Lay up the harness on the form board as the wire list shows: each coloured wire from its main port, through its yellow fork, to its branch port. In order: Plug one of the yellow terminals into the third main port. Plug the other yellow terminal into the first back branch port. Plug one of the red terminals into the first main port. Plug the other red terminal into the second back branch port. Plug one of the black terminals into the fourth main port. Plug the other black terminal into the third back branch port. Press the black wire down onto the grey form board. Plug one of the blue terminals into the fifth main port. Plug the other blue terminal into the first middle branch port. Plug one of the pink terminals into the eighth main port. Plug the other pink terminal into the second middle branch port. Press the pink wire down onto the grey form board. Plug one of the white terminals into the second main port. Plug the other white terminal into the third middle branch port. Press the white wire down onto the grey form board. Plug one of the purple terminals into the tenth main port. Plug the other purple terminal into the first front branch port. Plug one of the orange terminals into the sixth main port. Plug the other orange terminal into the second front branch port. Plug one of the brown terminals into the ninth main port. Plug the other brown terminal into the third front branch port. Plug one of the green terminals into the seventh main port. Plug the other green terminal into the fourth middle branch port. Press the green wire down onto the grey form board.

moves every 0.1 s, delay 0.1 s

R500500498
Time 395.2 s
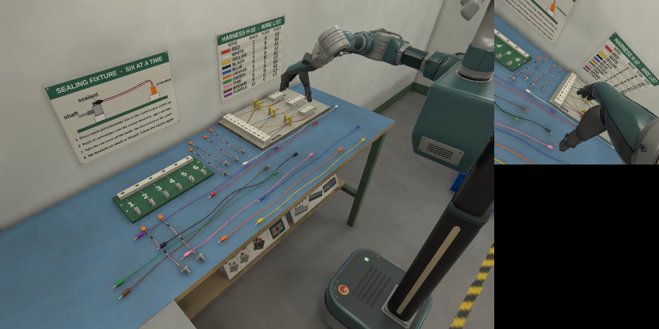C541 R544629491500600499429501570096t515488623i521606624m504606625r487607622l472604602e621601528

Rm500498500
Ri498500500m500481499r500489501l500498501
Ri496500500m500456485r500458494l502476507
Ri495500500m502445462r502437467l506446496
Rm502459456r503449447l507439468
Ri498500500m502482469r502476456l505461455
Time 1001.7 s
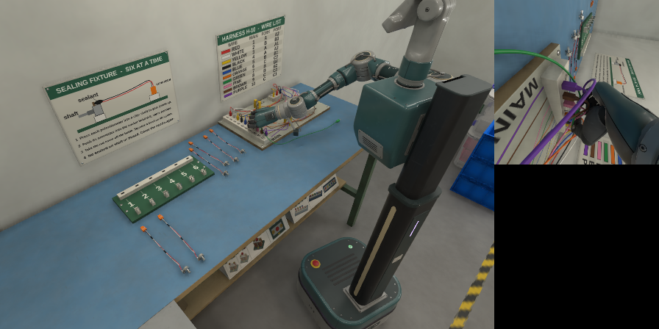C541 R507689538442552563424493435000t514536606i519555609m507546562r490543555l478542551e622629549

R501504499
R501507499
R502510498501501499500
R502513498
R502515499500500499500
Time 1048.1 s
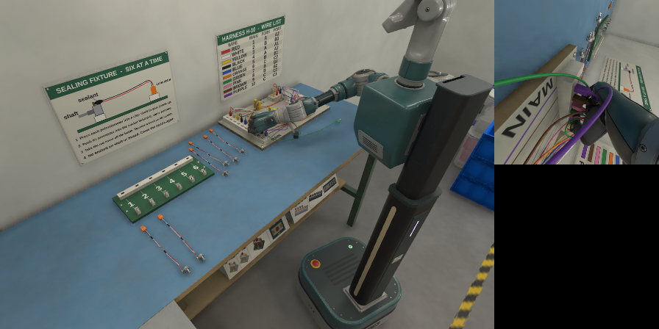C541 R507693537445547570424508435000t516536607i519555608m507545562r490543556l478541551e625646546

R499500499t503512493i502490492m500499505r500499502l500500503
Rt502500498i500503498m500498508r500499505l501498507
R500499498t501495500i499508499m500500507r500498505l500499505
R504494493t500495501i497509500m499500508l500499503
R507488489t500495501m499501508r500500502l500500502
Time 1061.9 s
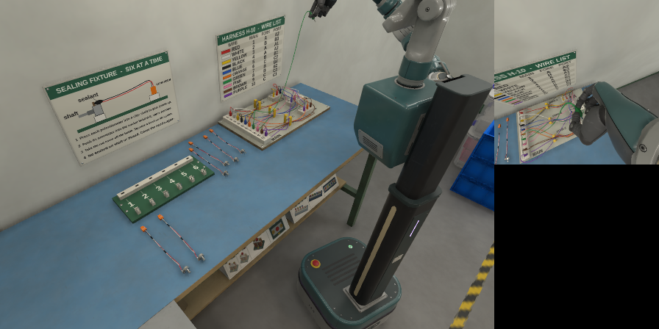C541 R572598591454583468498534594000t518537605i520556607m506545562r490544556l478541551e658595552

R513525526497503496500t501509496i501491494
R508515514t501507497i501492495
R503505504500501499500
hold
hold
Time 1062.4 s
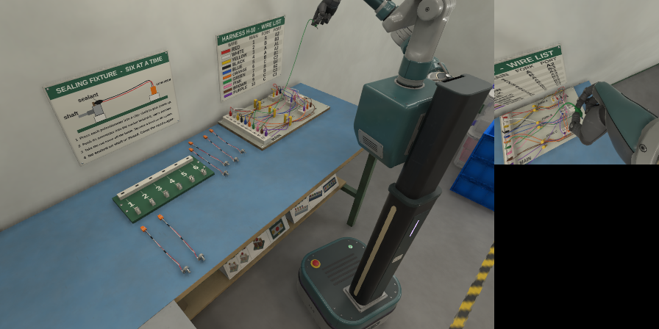C541 R576605598457584467502537593000t518537605i520556607m506545562r490544556l478541551e658597553

Rt501509496i501490495
hold
hold
hold
hold
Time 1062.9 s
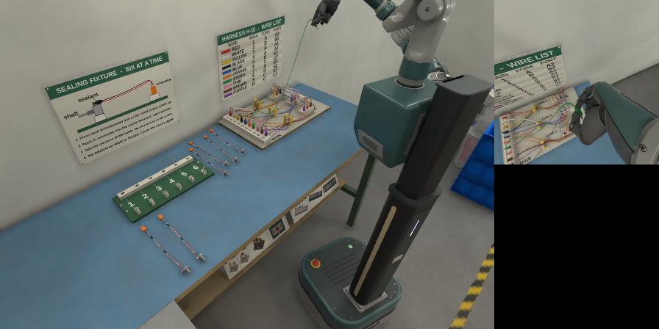C541 R576605598457584467502537593000t518537605i519556607m506545562r490544556l478541551e658597553

R491502505
R483506512
R476510517
R475511519
R477510518t501511495i501489493
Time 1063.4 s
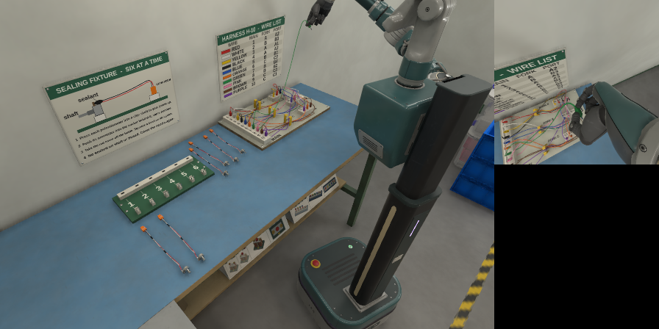C541 R568609605457584467501537593000t518537605i519556608m506545562r490544556l478541551e648597553

R480508515t502513494i502487492
R488504508t502515492i500485490
R495501502
Rt503509496i500490494m500500499r499500499l500501499
Ri500491494
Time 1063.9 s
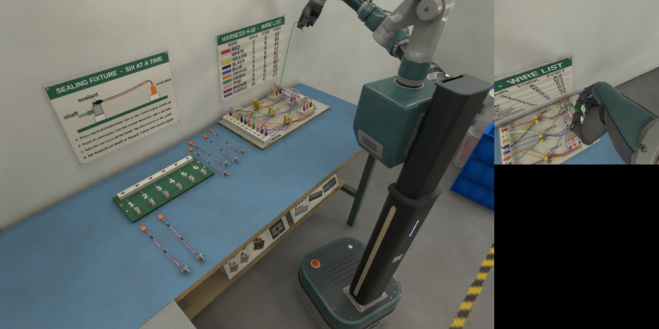C541 R563611610457584467501537593000t517537605i519556607m506545562r490544556l478542551e640597552

Rl501500500
Ri502491495m500500501
hold
hold
hold
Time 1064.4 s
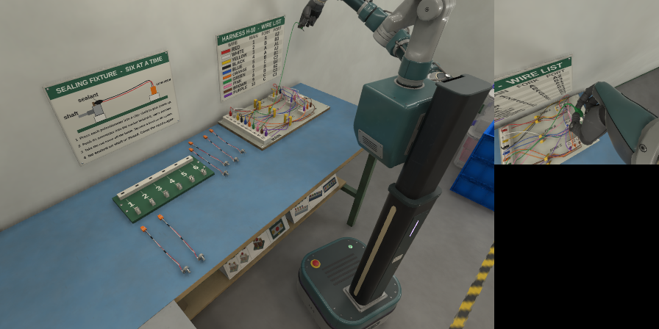C541 R563611610456584467502537593000t518537606i519556607m506545563r489544555l478542550e640597552

hold
hold
R497508500
R495517501
R495525500
R497528499e508514504
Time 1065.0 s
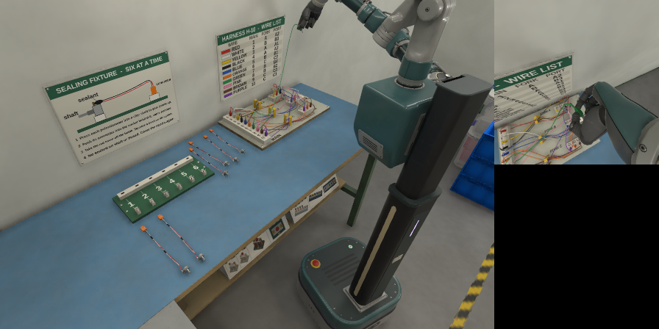C541 R562616611457584467502537593000t518537606i519556607m506546563r489544555l478542550e640600553

R499529499
R498530501
R495532507
R493536512501501501500
R500542516505503506500
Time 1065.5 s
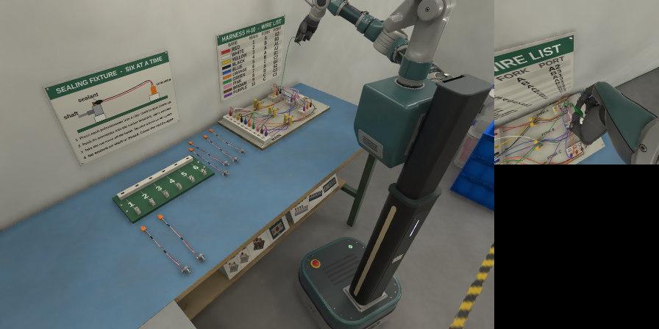C541 R560631613456584467502537593000t518537606i519556607m506545563r489544555l478542550e642608554

R511547518509505511500
R524552519512507515500t502511494r500500501
R529553517514508518500t503514493i502488493e559544498
R529552507516508520500t503516491i503486491e562545491
R527548495516508521500t503518489i503484489
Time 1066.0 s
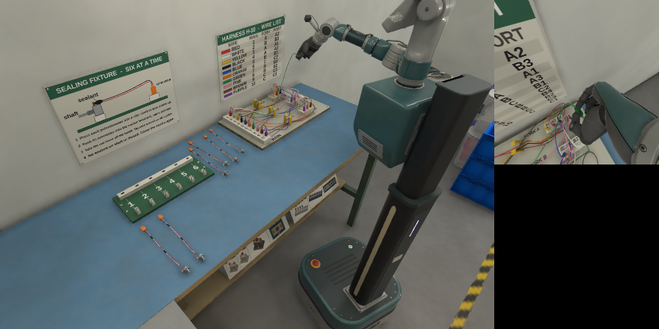C541 R568656623437577488506520598000t518537606i519556607m506546563r490543556l478542551e666629554

R521541477515508520500t503519488i504483488
R515535464514508518500t503521486i504481486
R505532463511505514500
R497533472506503509500
R492532483t503520487i504481487e498526489
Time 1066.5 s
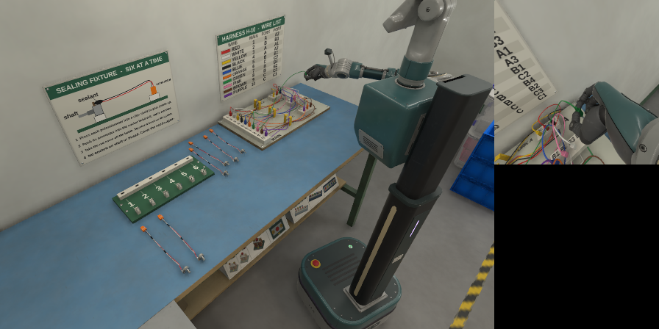C541 R575675612418555513515499599000t518538605i519556607m506545563r490544556l478542551e684651543

R491529487t503518489i503483488r500500499
R494518492t503514493i503486492m500500499
R497508496t502509495i502490495l500501499
R499500499t502509496i502491496
Ri501491495
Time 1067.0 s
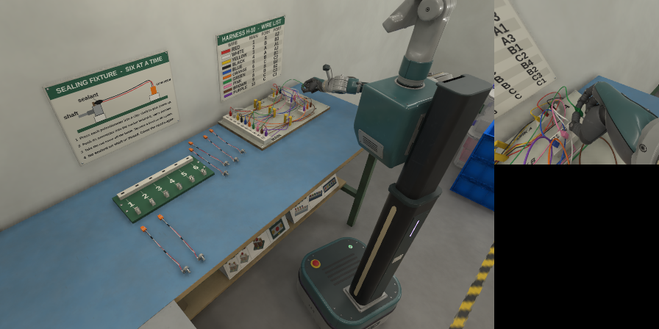C541 R572685608417554514516498599000t519537606i520556608m506545562r490543555l478542550e682657541

Ri500490494l500500501
R499501499500500501500
R497505501500500503500
R497509501499501504500
R498510501
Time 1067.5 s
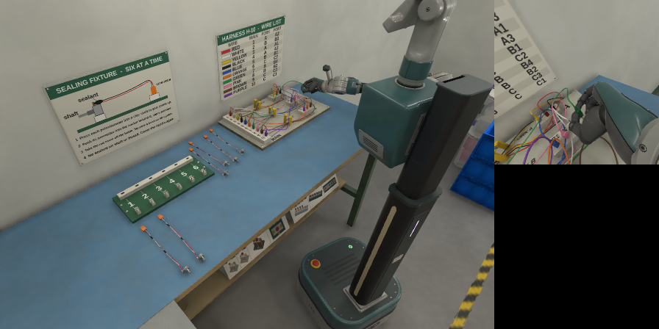C541 R572687608416552514516499599000t519537606i519556608m506545562r490543555l477542551e681659540

R499507500
R499503499500500501500
hold
hold
R500501499
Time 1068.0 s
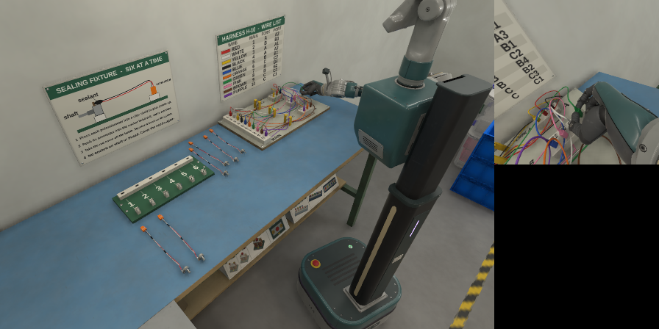C541 R571689609414550514516500599000t519537606i519556608m506545562r490543555l477542551e681661539

R500503499
hold
R499502498
R499502498
R500503499
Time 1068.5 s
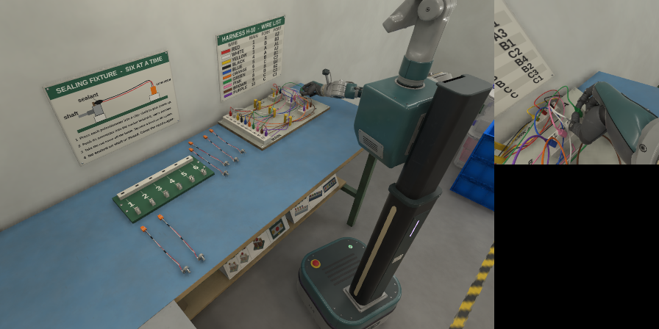C541 R571691609414550514516500599000t519537606i519556608m506545562r490543555l477542551e680661539

R500502499
hold
Rt500511494m500500501
Rt501513492i503488492l501499500
Rt501515491i503486491
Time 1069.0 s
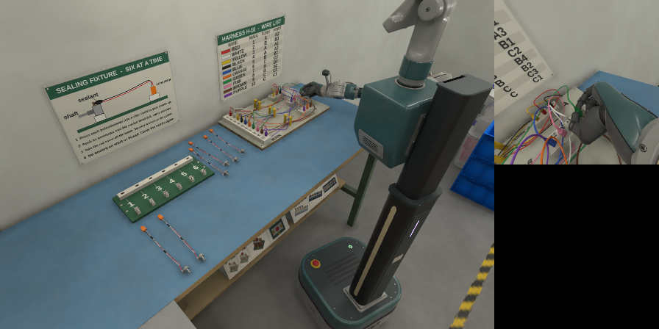C541 R571691609414550514516500599000t519537606i519556607m506545562r490543555l478542551e680662539

R500500499t502518488i504483488
R500497499t502520487i505481487
R500496499t502521487i505481486
R499496500t501517490i504484489
R499498500t501512493i503487492m500500498r500501499l500501499
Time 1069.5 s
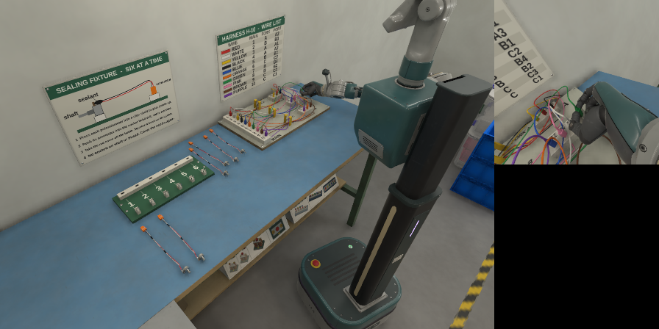C541 R571690609415550514516500599000t519538605i519556607m506545563r490543555l478542551e680661539

R499500500501499500500t501508496i502491495
R500502499m500500499
R500503499m500500501r500499500l501500501
R499502499
R499501499
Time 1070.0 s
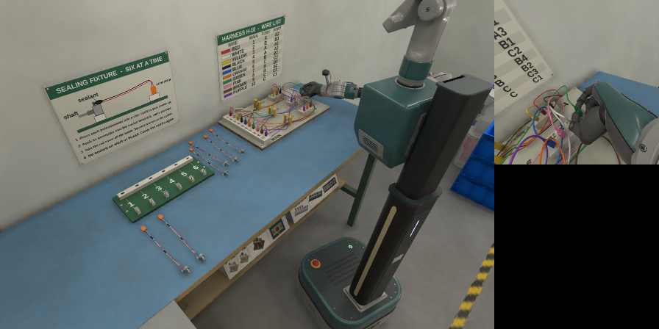C541 R571691609414550514516499599000t519537606i520556607m506545562r490543555l478542550e680662539

hold
hold
hold
R500501498499501500500
R500502498
hold
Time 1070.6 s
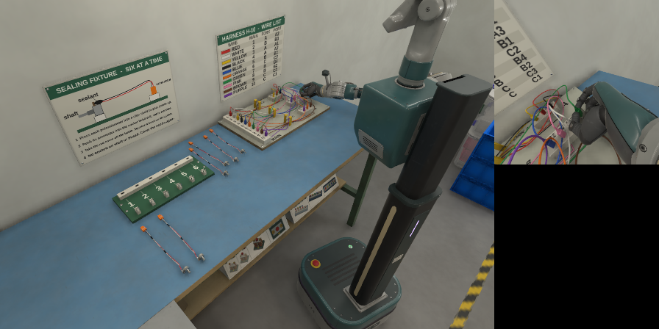C541 R571692609414550514516500599000t519537606i520556607m506546562r490543555l478542551e680662539

Rt500511495i501490494r500500501
Rt501513493i502488492
Rt502515492i503486491
Rt503517490i504484489
R500502499t503520487i504481487
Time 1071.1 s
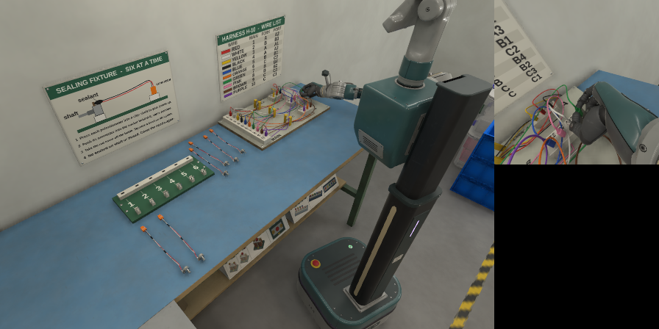C541 R571692609414550514516500599000t518537605i519556607m506546562r490543556l478542551e680662539

R499504499t503521487i505480486
R499505499t503521487
R499506499e499499501
R500507499e499500500
R500509499
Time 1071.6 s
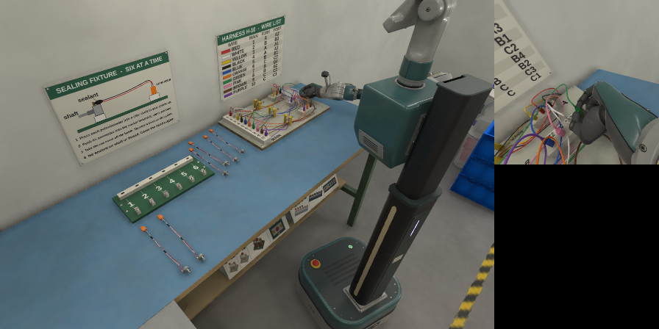C541 R571693609414549514516500599000t519538605i519556607m506546562r490543556l478542551e679662539

R500509499
R500508499500500499500
hold
hold
R500502499t501516491i503484490
R500500499t500506497i501494497
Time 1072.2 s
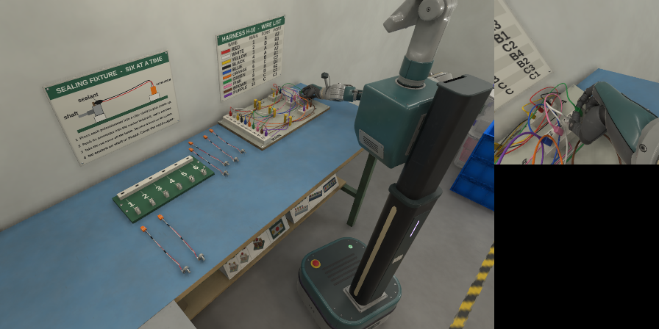C541 R571694609414550514516500599000t519538605i519556607m506546562r490543556l478542551e679663539

Rt500499500i500499500
R500499499t500499500i499501500
R505494498t500499500i500502500
R511488497t500499500i500502500
R515483497t500497500i500503499
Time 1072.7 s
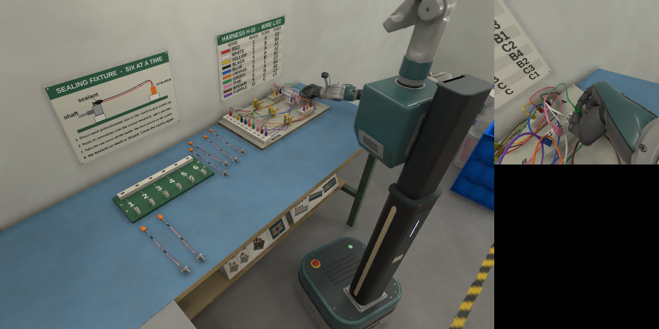C541 R572693609415550514516500599002t519535606i518558608m506546562r490543556l478542551e681661539

R514482497t500497500
R508489497i499504500m500499505r500500503l500500502
R502495498t499499501m500498507r500500504l501498505
Rm500499508r500499503l501496505
Ri500501501m500499507r500498506l501498505
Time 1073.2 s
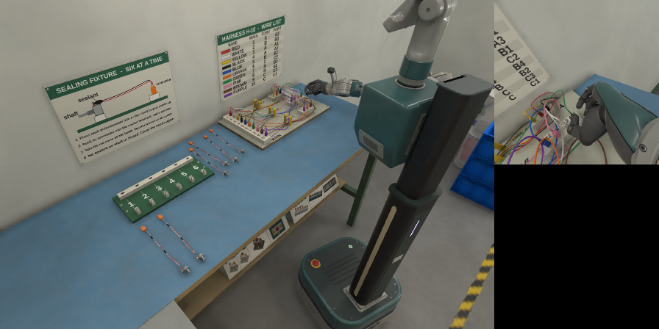C541 R577688608415550514516500599007t518532606i518562607m506544568r490543559l478541554e686658538

Rm500500502r500499504l500500503
R501493498m500500502l500500503
R502480498m500500502r500500502
R503466497m500500502e508479508
R502457495501498498500m500500502
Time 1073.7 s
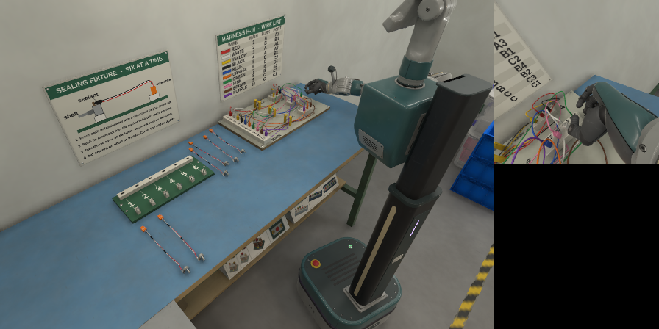C541 R577683608415550514516500599007t518531607i518563608m506543573r490541564l479539559e687655540

R496458492502495493500r500499501
R485464486505491486500
R475475481506487481500r500499501
R471485479507485478500
R470493479507485478500t500499500
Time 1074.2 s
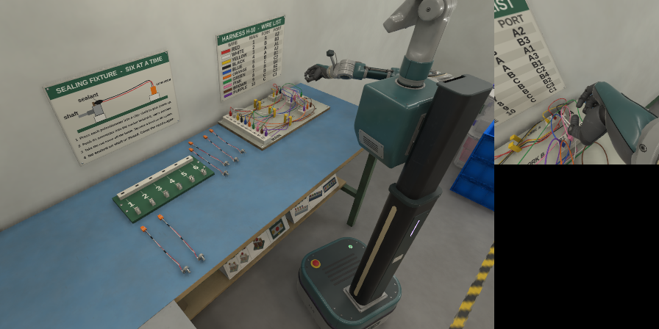C541 R571667602425566506502492600007t518531607i518563608m506543574r490540566l479539559e683640547

R470496479507485478500
R470497479507485478500
R470496479507485477500e462475513
R470496479508485477500
R470496479508485478500
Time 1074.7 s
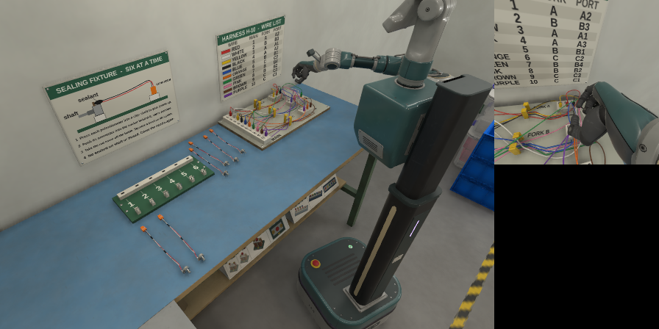C541 R558666593455589499471487595008t518531607i518563608m506543574r490540566l479539559e666629554

R469498479507485478500
R469500478507485478500
R468508477507485478500
R468521476507485478500e448489495
R471529478507487480500
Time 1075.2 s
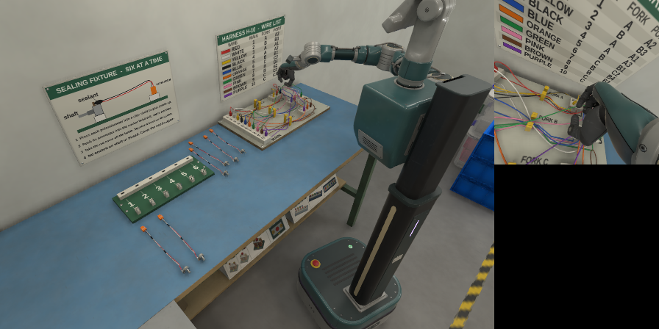C541 R543668582492600502443494582008t518531607i518563608m506543574r490540566l479539559e641621555

R477530482506490484500
R485522488503493490500
R494513493
hold
hold
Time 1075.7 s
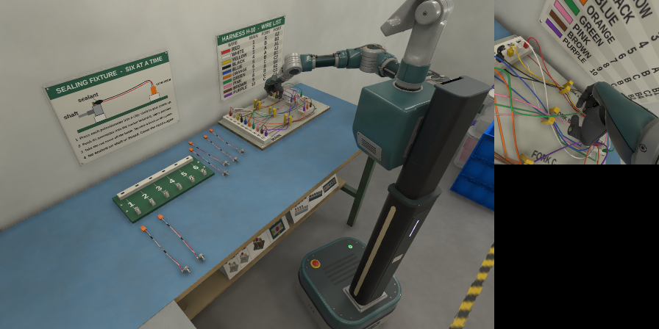C541 R536679577512599508432502573008t518531607i518563608m506543574r490540566l479539559e630623552

hold
R499507499
R500514499
R501520499
R501519499
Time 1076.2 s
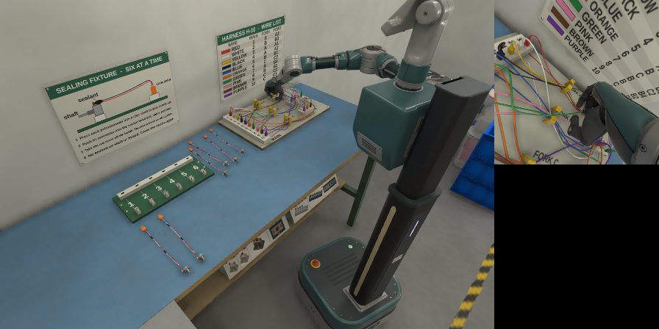C541 R536683577512599508432502573008t518531607i518563608m506543574r490540566l479539559e630625552

R500519498
R500518498t500503500i500497500
R500511498t500505500i501495500
R500504499501501500500i501495500
Ri501495500
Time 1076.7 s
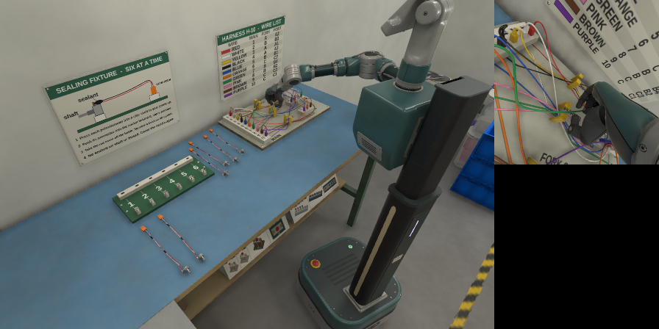C541 R536691577511599508432502573003t518534607i518560608m506543574r490540566l479539559e630629552

Ri500495500
Rt500501500i500495500
Rt499502500i500495500
Rt500503500i501495499
Rt500503500i501495499
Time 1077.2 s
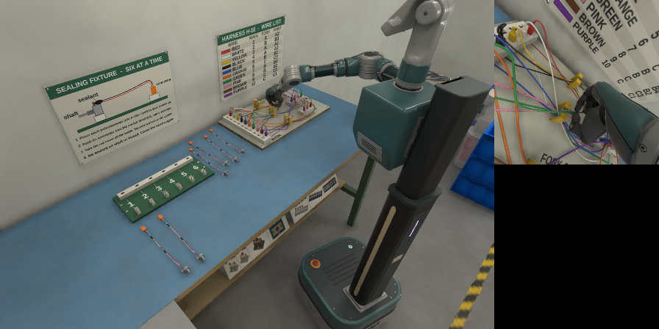C541 R536691577512599509433501574000t517537607i519553609m506543574r490540566l479539559e630629552

Rt500505499i501495498
Rt500505499
Rt500501499i500499499
Rt500504497i500496497m500500499r500500499
R499504499t500506496i501494496m500500497r500500497l500500498
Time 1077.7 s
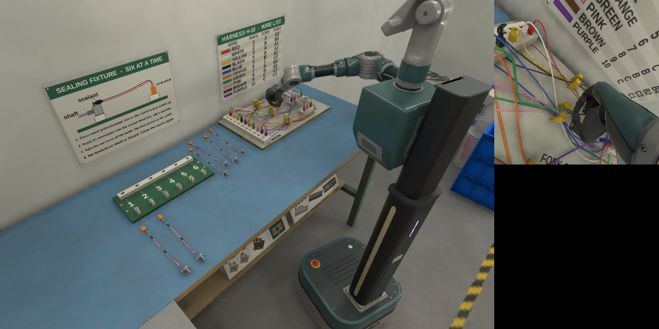C541 R536691577512599509433501574000t518538607i519551608m506543574r490540566l479539559e630629552

R499509500t501508495i502492495l501500497
R499513499m500500497r500500497
R499513499m500500497r500500497l501501497e498505499
R500513498m500500497r500500497e498505499
R500512498i501494496m500500497r500500497l500500498e499506499
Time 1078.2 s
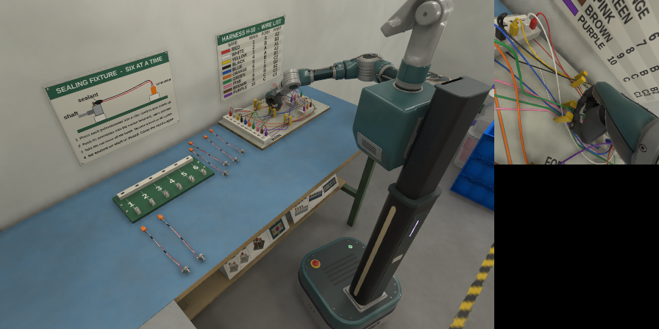C541 R536697577512599509433501574000t518538607i519550608m507544569r490540561l479540555e629632551

R499511500m500500497r500500497l500500498e498507498
R497511502e496507497
R497507502t500506497i501496497m500500499r500500499e496504497
Rt500500498i500503499m500500502r500500503l500500503
Rt500495500i499509500r500500504l500499503
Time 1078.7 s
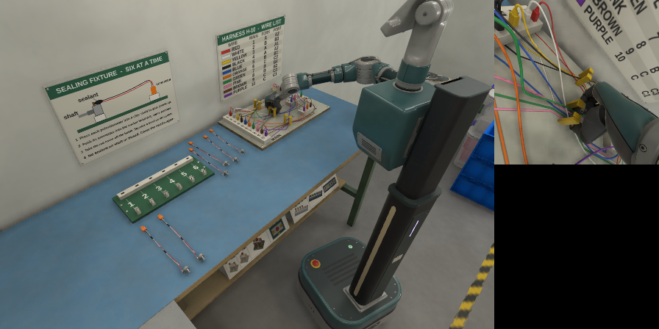C541 R535701578512599509433501574000t518539606i519551607m507544567r491540559l479540554e627634551

Rt500494500i499510500m500500507r500499504
R500493499t500494501i499509501r500500502l500500502
R499483499i499504500r500500502l500500502
R499475499t500499500
R500472499r500500502l500500502
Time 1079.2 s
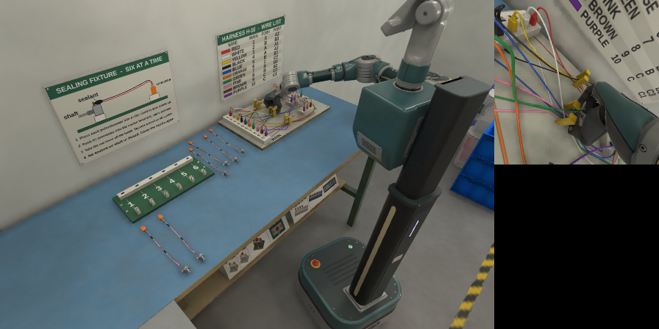C541 R535696578511599509433501574006t518532606i518562607m507543574r491539564l478539558e628631551

R500471500
R499471499
R499472499r499501501e500484501
R499474499l501500501e500485501
R500482499e499490500
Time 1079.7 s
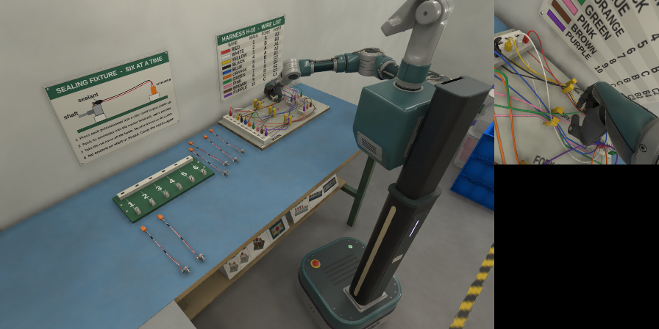C541 R535682578511599509433501574006t518532606i518562607m507543574r490540566l478539559e629624552

R500492498
hold
hold
hold
R501486497
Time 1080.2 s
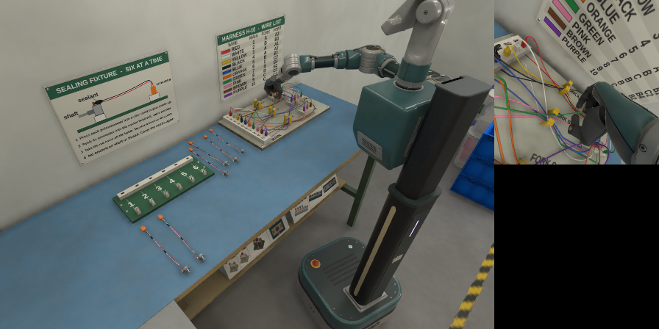C541 R535680578512599509433501574006t518532606i518562607m507543574r490540566l479539560e629623552

R504472495t500499500i500501500
R508460493
R514459491t500497500i500503500e513478503
R527465488t499493501i499506500e526480505
R542475485t500497500i500503500e540485507
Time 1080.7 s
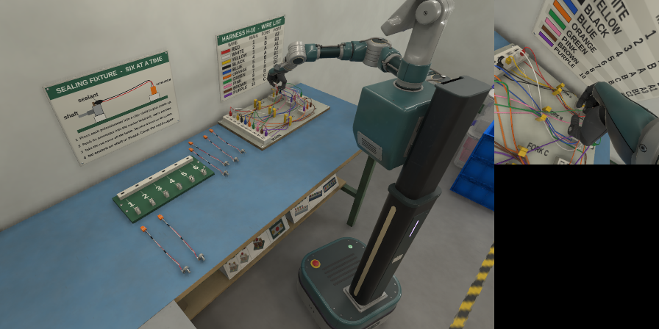C541 R541663575511599509433501574011t518529606i518565607m507544574r490540566l479539560e636614554

R555485483t499493501i499506500
R560490482t500498500i500502500
R562494482t499492500i499507500
R562494482t500498499i500502500
R562494481t498493500i499507500e560497492
